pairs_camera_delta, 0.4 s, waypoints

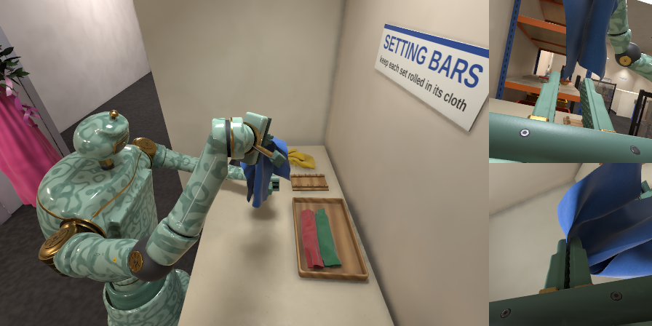R 62 -64 640, 44 -9 89, -26 94 22, 2. L 71 97 843, -8 18 -98, -100 -1 8, 25. Base. Camera 786, -5 -82 -57

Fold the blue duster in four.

R: position x=-1 y=-4 z=-4 rotation rx=+0.0 ry=+0.1 rz=+0.0 grip=-2 | L: position x=+6 y=+4 z=-12 rotation rx=-3.8 ry=+3.5 rz=+2.2 grip=-3 | base forward=+0 left=+0 turn_left=+0.0
